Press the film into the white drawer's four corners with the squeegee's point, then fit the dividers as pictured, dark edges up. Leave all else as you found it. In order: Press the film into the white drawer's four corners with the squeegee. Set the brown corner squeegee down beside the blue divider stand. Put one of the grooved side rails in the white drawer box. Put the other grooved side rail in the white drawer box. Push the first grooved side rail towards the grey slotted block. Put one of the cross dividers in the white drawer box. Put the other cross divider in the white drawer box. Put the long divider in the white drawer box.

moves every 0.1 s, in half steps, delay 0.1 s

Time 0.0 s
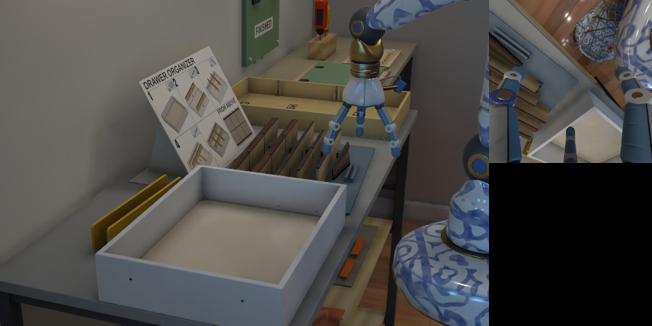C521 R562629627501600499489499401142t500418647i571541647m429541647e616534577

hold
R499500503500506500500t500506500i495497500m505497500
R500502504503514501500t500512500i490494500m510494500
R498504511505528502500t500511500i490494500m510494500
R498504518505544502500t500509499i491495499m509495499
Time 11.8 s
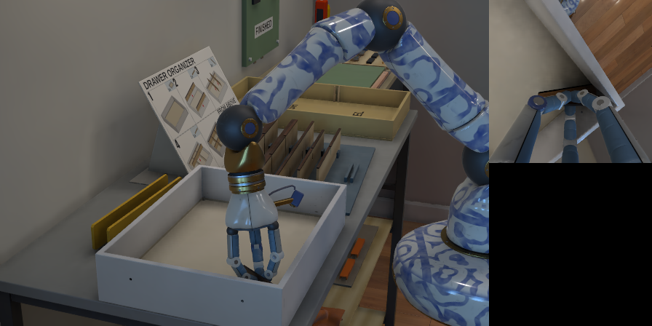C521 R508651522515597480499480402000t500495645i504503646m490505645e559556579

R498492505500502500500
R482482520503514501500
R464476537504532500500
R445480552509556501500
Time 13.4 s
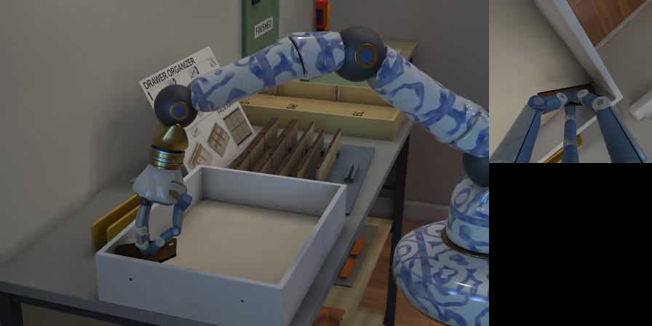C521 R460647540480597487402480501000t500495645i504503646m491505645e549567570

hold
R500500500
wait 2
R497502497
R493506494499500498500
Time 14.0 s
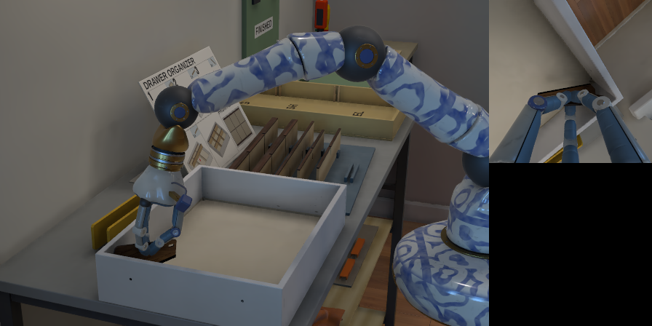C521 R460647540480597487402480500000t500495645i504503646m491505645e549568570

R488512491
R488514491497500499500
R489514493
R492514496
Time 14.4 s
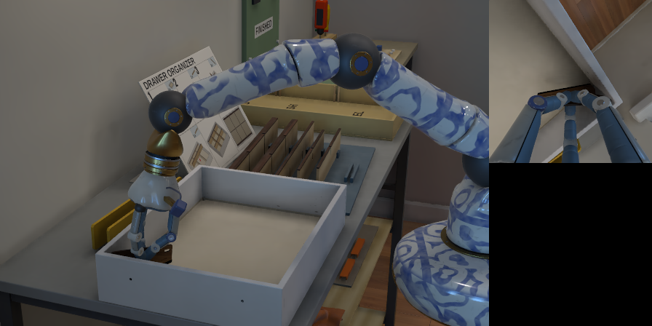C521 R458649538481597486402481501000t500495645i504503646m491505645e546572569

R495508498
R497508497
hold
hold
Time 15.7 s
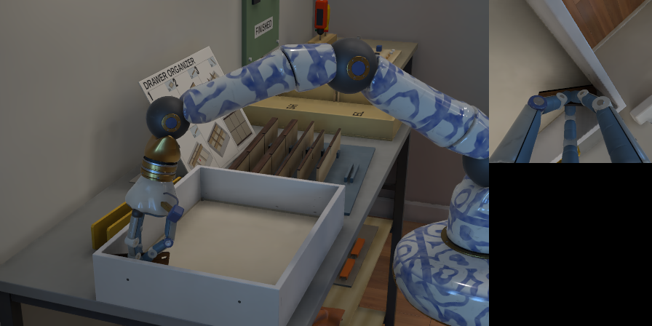C521 R457651538480597486402480501000t500495645i504503646m490505645e545572569

R522480526501516497500
R538474550500530496500e532454522
R554478576502548493500
R564486598501564491500
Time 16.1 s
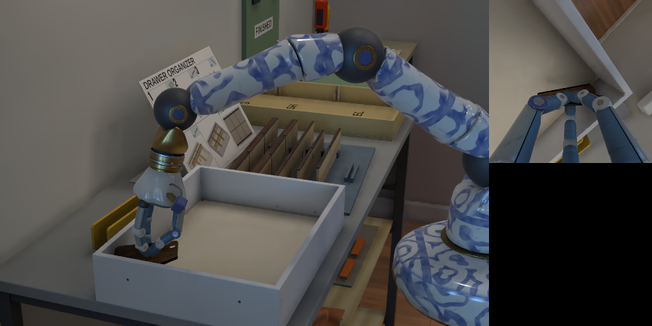C521 R463647545481598490403483517000t500495645i504504646m491505645e552563572

R569490607501572491500
R567492612502574493500
R555494616505574496500
R544498620506574498500
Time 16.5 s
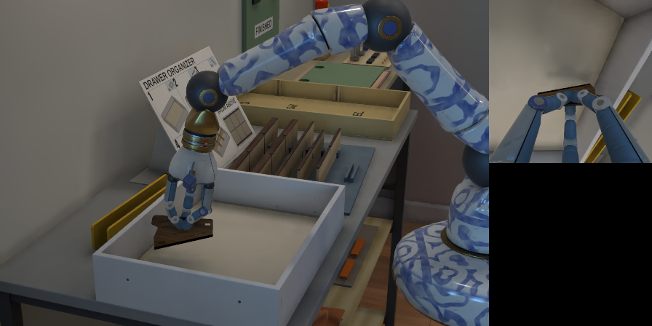C521 R476645569482598500424486563000t500495645i504504646m490505645e563552576

R530502623504574500500
R521504627505574502500
R516504624506572504500
R514506614505566507500
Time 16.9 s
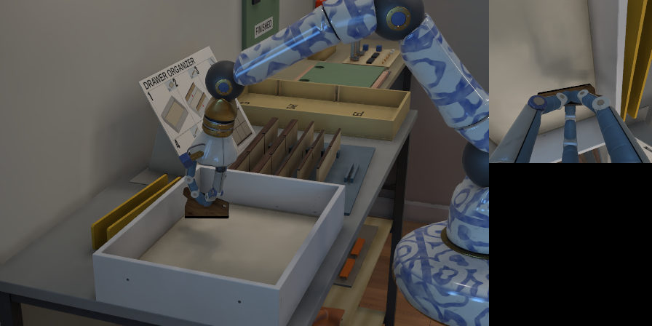C521 R482645596485598512468483593000t500495645i504504646m490505645e565551578

R511504588504550505500
R508502557503532503500
R503504526503516503500
R501504508
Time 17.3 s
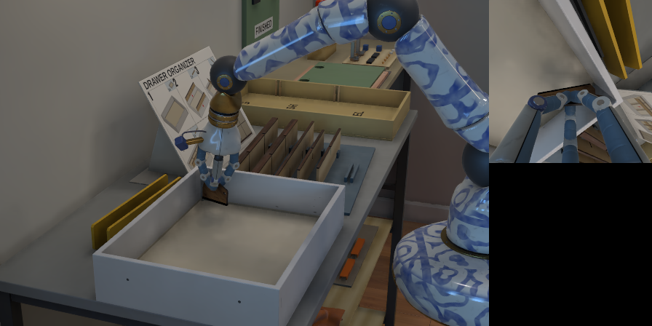C521 R484646613487597519501481598000t500495645i504504646m490505645e564552580

hold
hold
R500500500
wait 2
R496504501
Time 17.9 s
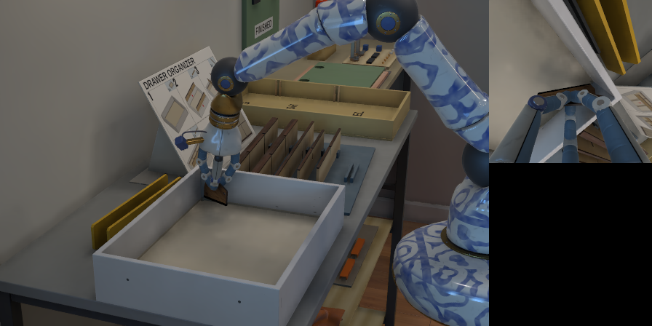C521 R484647613486597520502480598000t500495645i504504646m490505645e564552580

R495508504
R492512507499500498500
R491514510
R493516509
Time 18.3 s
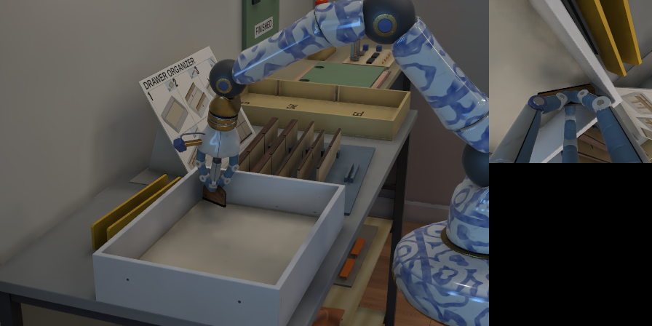C521 R483649614487597520501480598000t500495645i504504646m490505645e561554580

R498514505
R500510504
hold
hold
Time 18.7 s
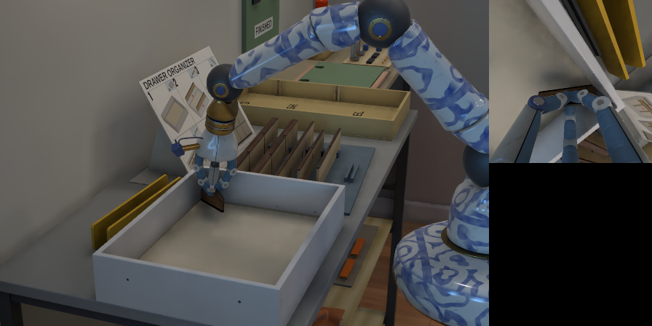C521 R482651614487597520501480598000t500495645i504503646m490505645e560555581

hold
R500506504
hold
hold
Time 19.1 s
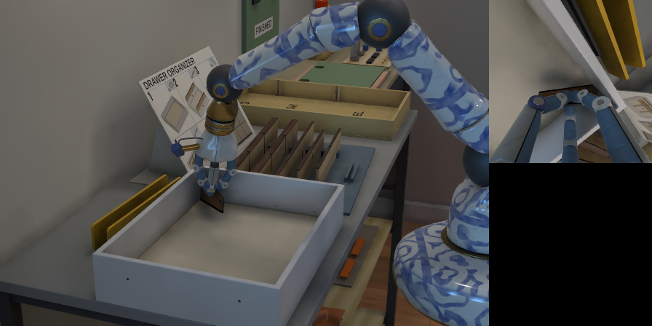C521 R482651614487597520501480598000t500495645i504503646m490505645e560555581

hold
hold
hold
hold
R502496499
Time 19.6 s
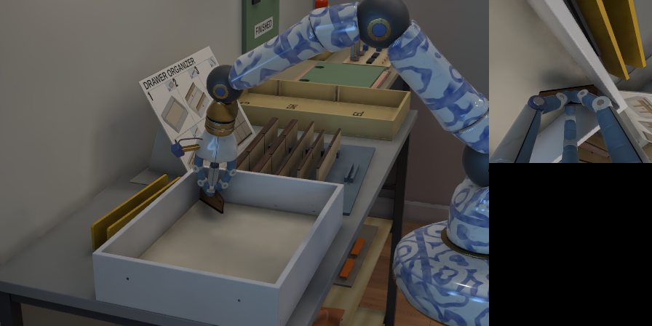C521 R482651615487597520501480598000t500495645i504503646m490505645e560555581

R506488493500504500500
R518480480497516499500
R534476466493534498500
R556478450491558499500
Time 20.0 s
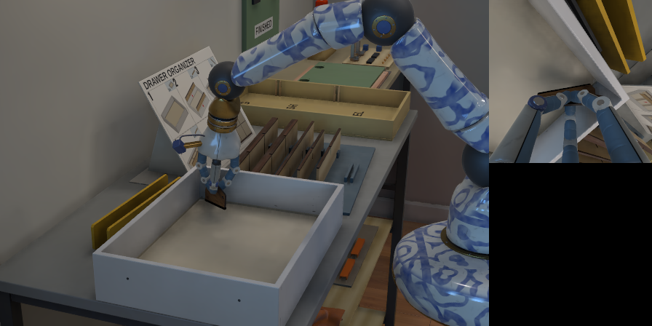C521 R486647611490598519514482597000t500495645i504503646m490505645e563552578

R572484441493576498500
R581490442494586496500
R586494449496590495500
R594498465499592496500
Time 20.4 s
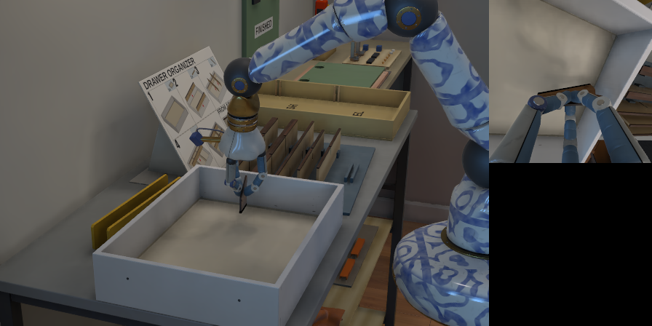C521 R503645599502598518567485573000t500495645i504503646m490505645e572547570

R600502482502592495500
R602504494506590493500
R596506499508582493500
R573504501507562495500
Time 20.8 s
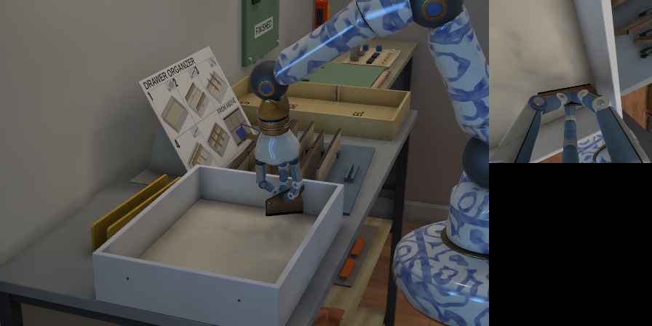C521 R525646597516598516597482518000t500495645i504503646m490505645e581542567

R547502500505540496500
R523504500503520497500
R508506499
R501504502
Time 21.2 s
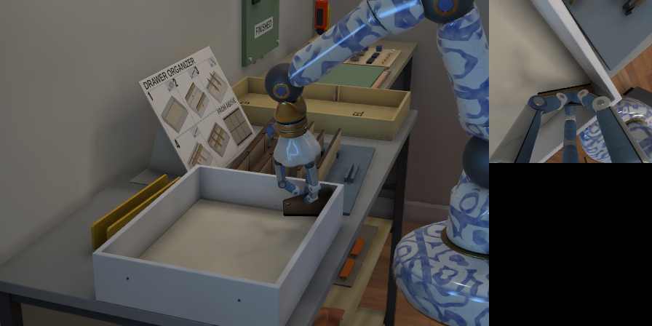C521 R531647597520597515598480499000t500495645i504503646m490505645e583541567

hold
hold
hold
R503504503
R508508505497500499500
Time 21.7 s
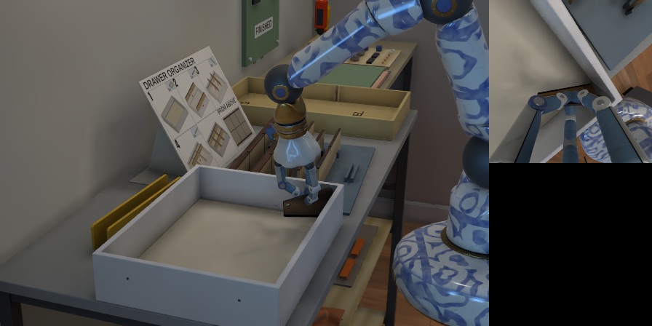C521 R531647597520597515598480499000t500495645i504503646m490505645e583542567

R511512507
R509514507498500501500
R507512506
R505510502
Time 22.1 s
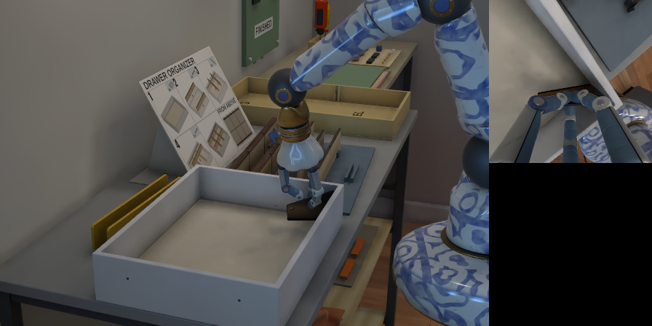C521 R533650599520597513598480499000t500495645i504503646m490505645e582542567

R503508501
hold
R503504503
hold
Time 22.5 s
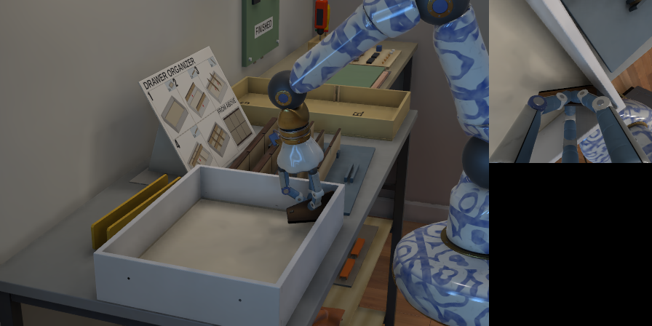C521 R533651599520597513598479499000t500495645i504503646m490505645e582542567

hold
hold
R503502501
hold
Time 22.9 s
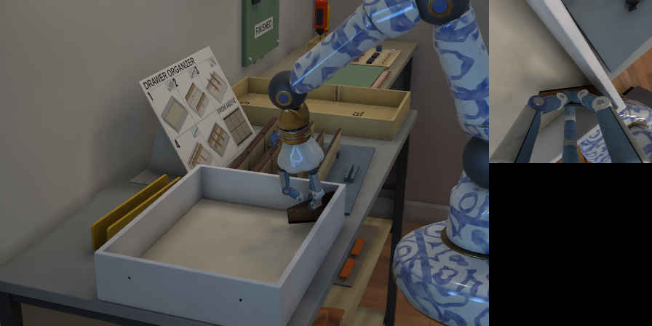C521 R533651599521597513598479499000t500495645i504503646m490505645e582542567

hold
R497496499
R495490498
R490476495
R485462493
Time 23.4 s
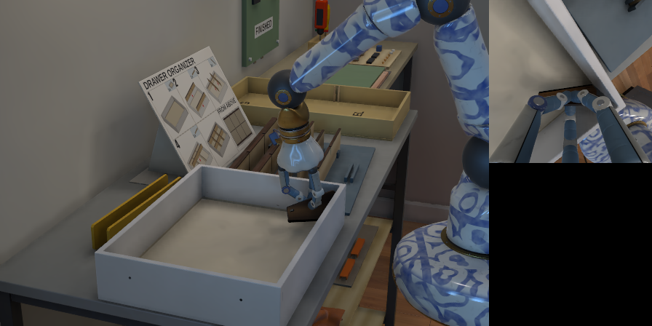C521 R533649598521597513598479499000t500495645i504504646m490505645e582542567

R485444493
R488428496
R498418505500498500500
R507420519502494499500
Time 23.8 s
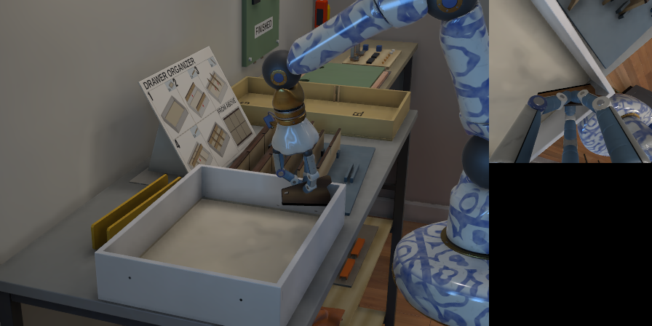C521 R530636597520597513598480500000t500495645i504504646m490505645e589539570

R520446542502486499500
R530472564503478497500
R541500587507472495500
R548520602509468497500
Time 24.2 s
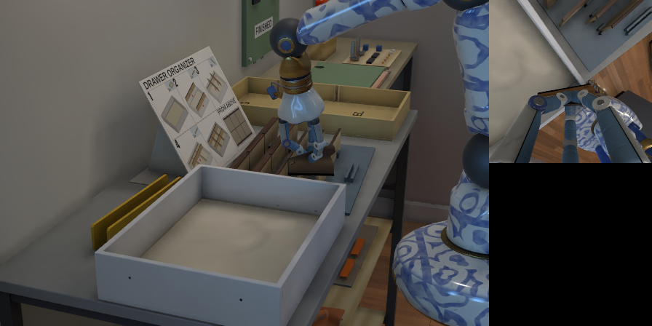C521 R534626608519597517597479511000t500495645i504504646m490505645e595537575

R551528609509464495500
R551530611509462495500
R551530611509464495500
R554530612511464494500
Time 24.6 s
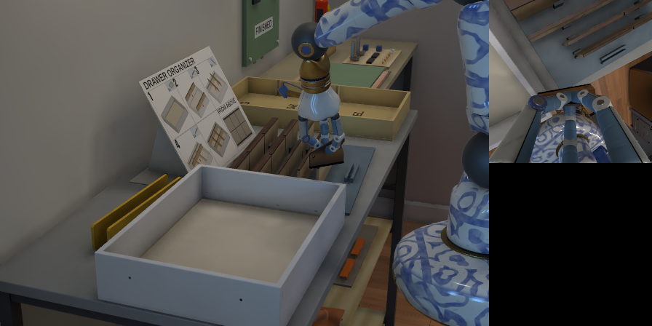C521 R545632632516595527590475535000t500495645i504504646m490505645e598536579

R553530610510464492500
R553532608512464491500
R548534602512466491500
R546536596509470490500
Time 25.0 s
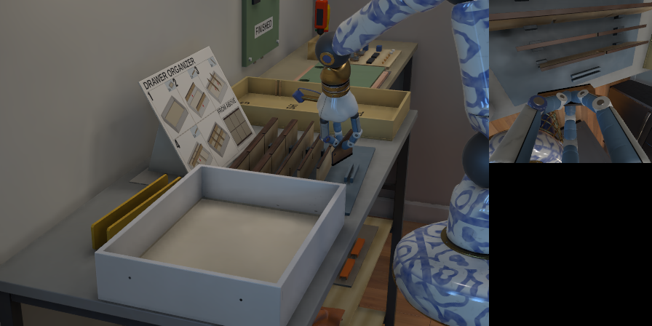C521 R556639655513592537577467555000t500495645i504504646m490505645e593537583

R536536574508476493500
R522534549507484495500
R512528526
R504522511502496499500
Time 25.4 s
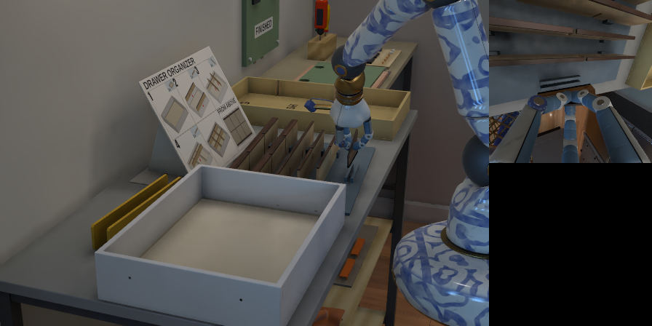C521 R562646669511590543566461564000t500495645i504504646m490505645e586540587

R501514502
hold
R498502501
hold
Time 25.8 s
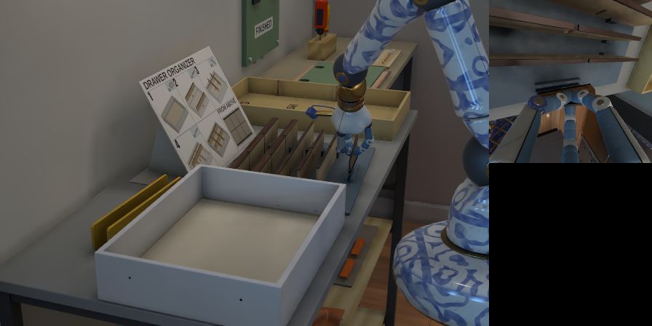C521 R562649670511590543565461565000t500495645i504504646m490505645e584541588

R500500500
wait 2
R500502500
R500506500
R499508498
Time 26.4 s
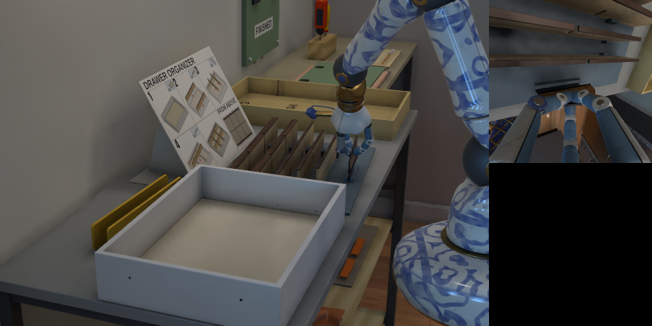C521 R562649670511590543565461565000t500495645i504504646m490505645e584541588

R499510498
R500510500
R500510500
R500506500
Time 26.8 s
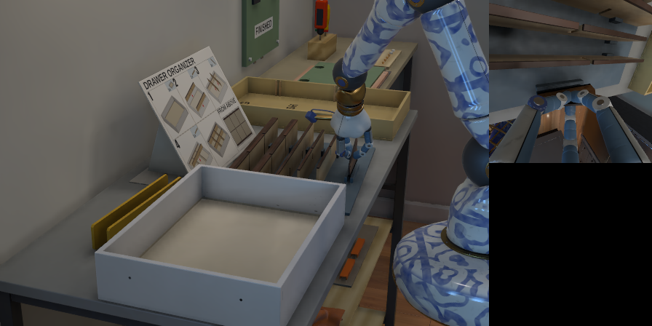C521 R562651670511590543565461565000t500495645i504504646m491505645e582542588

R500508500
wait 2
R501504502
R501500502
hold
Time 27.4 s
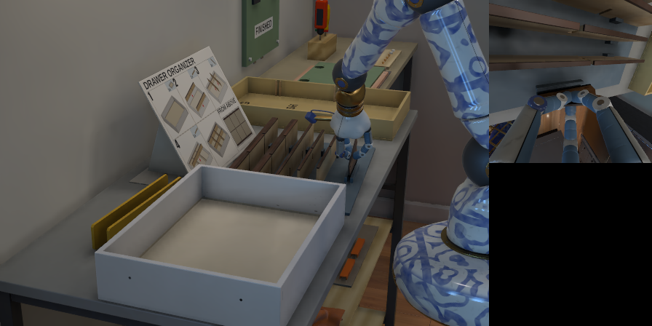C521 R562651670511590543565461565000t500496645i504504646m491505645e582542588

R500500500
R500502500
R500506500
R500508500
hold
R501508502
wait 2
R501498502
R501490502
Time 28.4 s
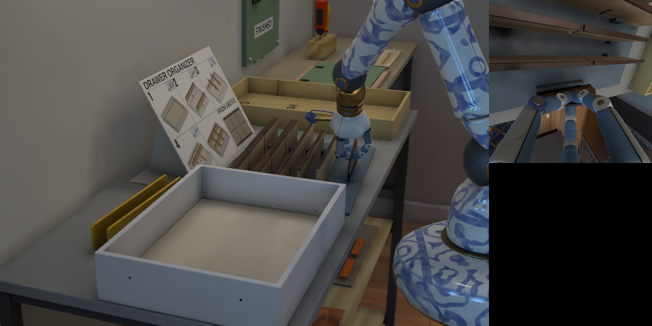C521 R562651670511589543565461565000t500496645i504504646m491506645e582542588

R500490500
hold
R500500500
hold
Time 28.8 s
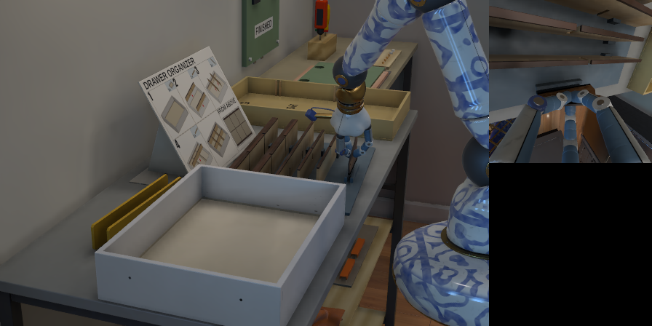C521 R562650670511590543565461565000t500496645i504504646m490505645e583541588

hold
hold
R500502500
hold
R500504500
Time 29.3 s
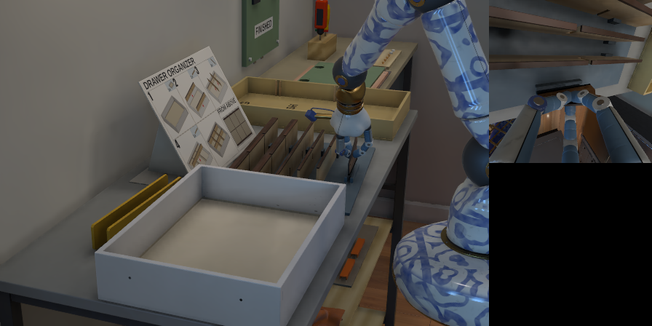C521 R562651670511590543565461565000t500496645i504504646m490505645e583541588

R500506500
R500506500
R500504500
R500504500
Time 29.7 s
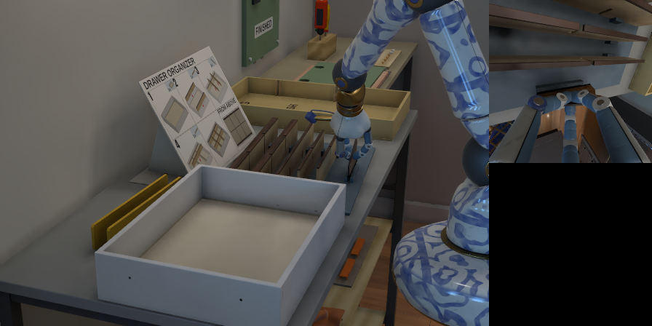C521 R562652670511590543565461565000t500496645i504504646m490505645e582542588

hold
R500502500
hold
hold
hold
